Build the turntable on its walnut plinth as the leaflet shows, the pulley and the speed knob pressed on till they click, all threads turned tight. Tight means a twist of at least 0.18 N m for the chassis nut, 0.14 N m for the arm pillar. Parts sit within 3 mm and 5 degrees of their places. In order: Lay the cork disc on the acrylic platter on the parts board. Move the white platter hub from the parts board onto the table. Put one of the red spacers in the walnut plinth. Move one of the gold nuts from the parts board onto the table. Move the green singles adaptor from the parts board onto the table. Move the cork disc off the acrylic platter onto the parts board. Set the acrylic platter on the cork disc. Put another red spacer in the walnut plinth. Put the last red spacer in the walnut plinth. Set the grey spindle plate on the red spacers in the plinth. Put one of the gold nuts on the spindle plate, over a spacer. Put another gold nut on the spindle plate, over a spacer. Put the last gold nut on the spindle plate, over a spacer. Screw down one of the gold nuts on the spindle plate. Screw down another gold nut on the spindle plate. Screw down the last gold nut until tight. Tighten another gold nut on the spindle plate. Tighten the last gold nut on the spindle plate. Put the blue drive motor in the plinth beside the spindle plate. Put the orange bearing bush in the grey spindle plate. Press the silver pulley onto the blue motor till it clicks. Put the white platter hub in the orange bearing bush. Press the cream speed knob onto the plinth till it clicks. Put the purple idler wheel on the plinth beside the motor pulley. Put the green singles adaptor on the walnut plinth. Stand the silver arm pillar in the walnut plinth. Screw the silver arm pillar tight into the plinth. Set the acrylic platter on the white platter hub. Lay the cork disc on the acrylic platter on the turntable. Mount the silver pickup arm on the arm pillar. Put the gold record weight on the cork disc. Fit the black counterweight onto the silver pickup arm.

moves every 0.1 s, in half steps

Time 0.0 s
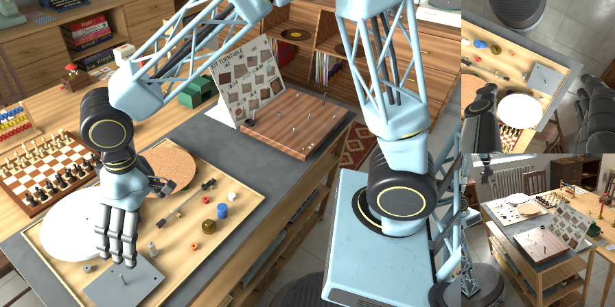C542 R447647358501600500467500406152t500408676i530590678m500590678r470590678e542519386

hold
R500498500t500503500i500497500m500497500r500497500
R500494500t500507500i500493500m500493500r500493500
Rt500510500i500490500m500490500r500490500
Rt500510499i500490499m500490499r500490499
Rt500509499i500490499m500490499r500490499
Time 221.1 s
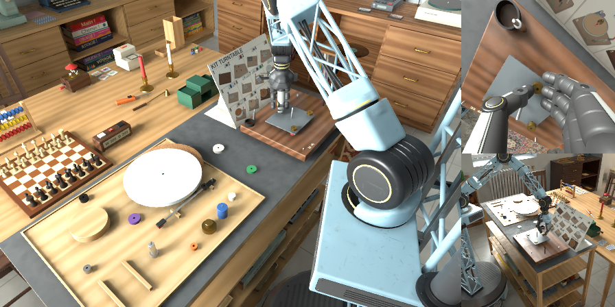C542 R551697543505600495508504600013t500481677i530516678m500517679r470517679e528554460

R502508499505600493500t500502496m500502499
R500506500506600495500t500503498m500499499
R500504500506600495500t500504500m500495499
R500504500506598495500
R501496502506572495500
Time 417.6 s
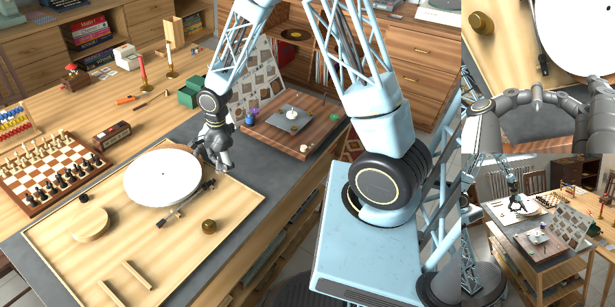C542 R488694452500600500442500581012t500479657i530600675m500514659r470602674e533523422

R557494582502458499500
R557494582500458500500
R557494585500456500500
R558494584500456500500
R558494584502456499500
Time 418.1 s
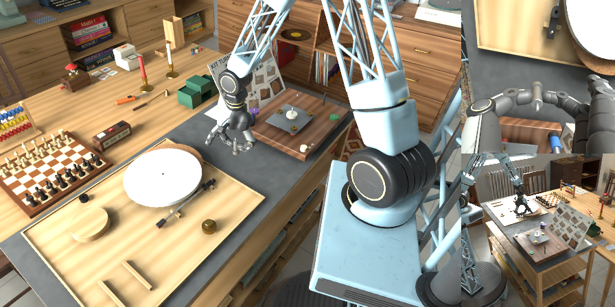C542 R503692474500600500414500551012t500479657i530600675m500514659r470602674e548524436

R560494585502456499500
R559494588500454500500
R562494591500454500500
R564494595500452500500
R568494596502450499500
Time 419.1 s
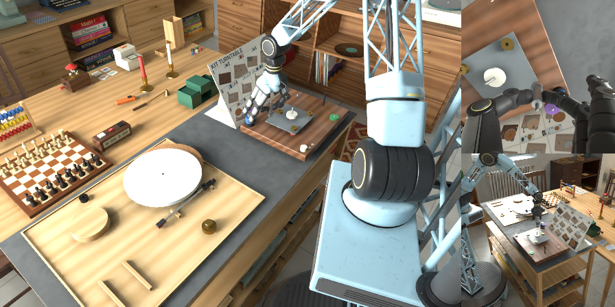C542 R540689528500600500410500457012t500479657i530600675m500514659r470602674e587537462

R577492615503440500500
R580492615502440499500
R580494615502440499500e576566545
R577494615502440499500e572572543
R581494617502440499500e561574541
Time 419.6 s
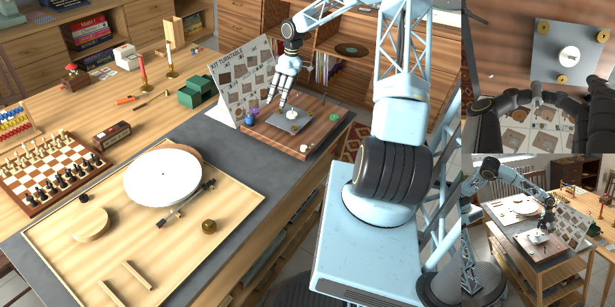C542 R561687559500600499447499415011t500479657i530600675m500514659r470602674e608553474

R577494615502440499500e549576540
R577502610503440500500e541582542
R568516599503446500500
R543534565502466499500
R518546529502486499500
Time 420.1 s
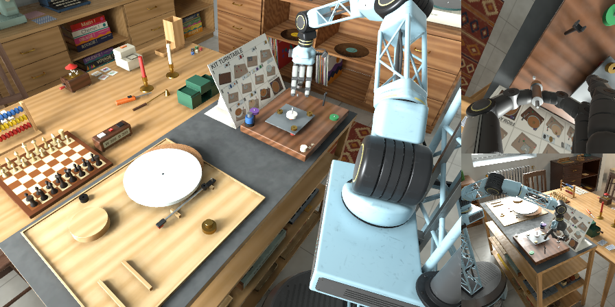C542 R577691583500600498488498401011t500479657i530600675m500514659r470602674e617575485

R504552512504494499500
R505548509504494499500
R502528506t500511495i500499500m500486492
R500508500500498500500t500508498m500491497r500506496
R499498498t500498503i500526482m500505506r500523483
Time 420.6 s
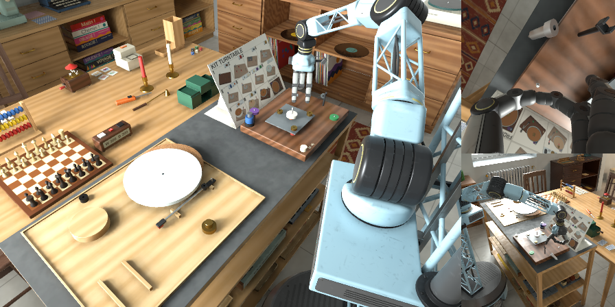C542 R579699584500600500491500400000t500486655i530598675m500504655r470602674e617580487

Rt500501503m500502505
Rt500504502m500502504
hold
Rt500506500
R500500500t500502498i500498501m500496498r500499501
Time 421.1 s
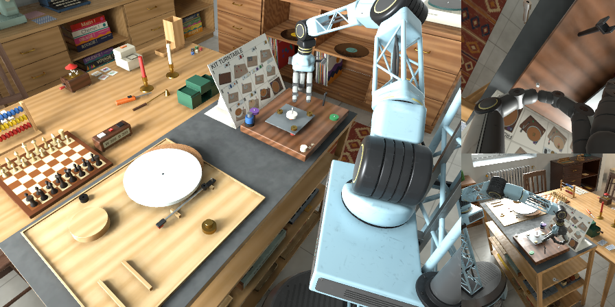C542 R578699584500600500491500400000t500488659i530624657m500508661r470624657e617581487

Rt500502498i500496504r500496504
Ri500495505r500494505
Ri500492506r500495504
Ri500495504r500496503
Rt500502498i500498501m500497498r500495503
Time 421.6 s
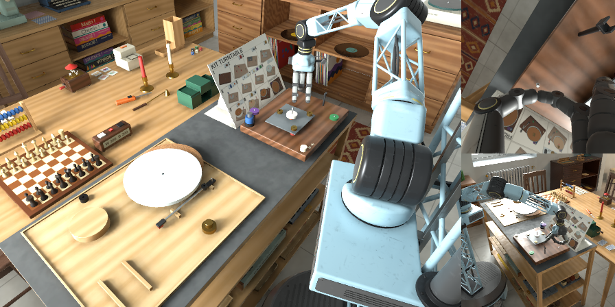C542 R578699584500600500491500400000t500488659i530613667m500507660r470617663e617581487

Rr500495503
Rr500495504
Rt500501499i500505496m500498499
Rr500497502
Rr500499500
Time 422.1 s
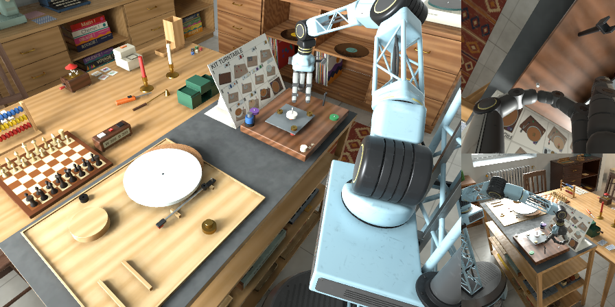C542 R578699584500600500491500400000t500487658i530612668m500507660r470611668e617581487

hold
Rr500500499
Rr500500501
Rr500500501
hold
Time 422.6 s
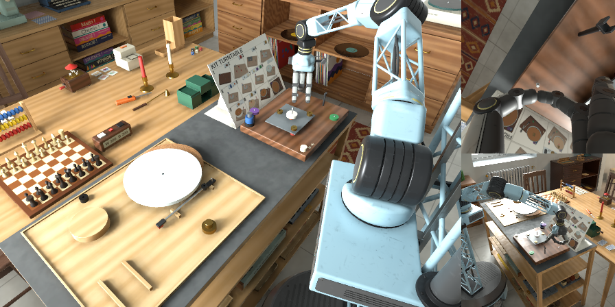C542 R578699584500600500491500400000t500487658i530612667m500507660r470611668e617581487

Rr500502498
hold
R500492500t500501499i500505496m500499499
R502450499t500496499i500508493m500505500r500504497
R508406497500502500500t500487501m500515501r500508494
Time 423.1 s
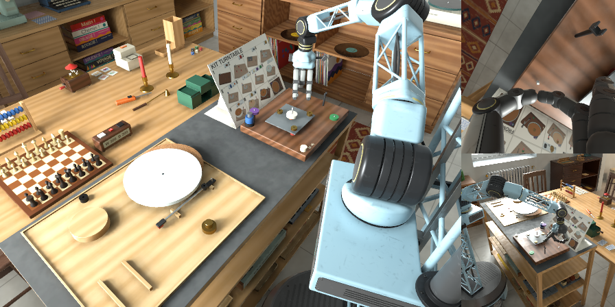C542 R579692584500600500491500400001t500485658i530613666m500509659r470615665e617578486

R534396486500514500500t500482501i500507495m500521501r500510492
R567416475500526500500r500508493
R593446470498536501500i500505496
R607466464498542501500i500507494e552460456
R613478462497544500500t500499500e552466456
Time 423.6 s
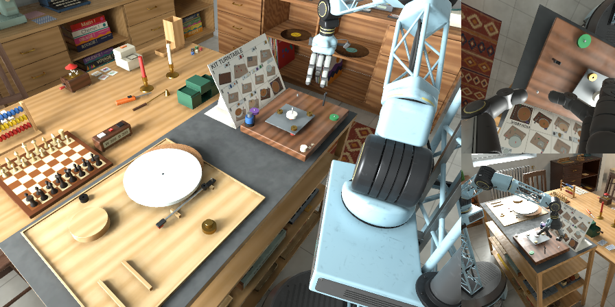C542 R599676577500600500463500407036t500469658i530622660m500529660r470624657e626563475

R614482461499544498500t500500499e547466456
R612482461499544498500m500499500e522458457
R608482463500542500500t500501500e494450464
R589484471500534500500e483458475
R568486477500526500500e482470484
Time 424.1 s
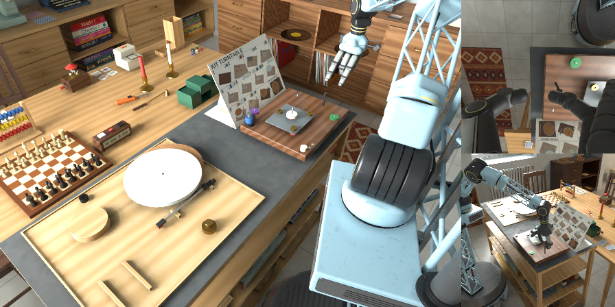C542 R626671568500600501432500427035t500470658i530624657m500528660r470624657e630552465

R556490481497522500500e491482489
R550490483499520498500e495486491
R534494488499512498500e495490494
hold
hold
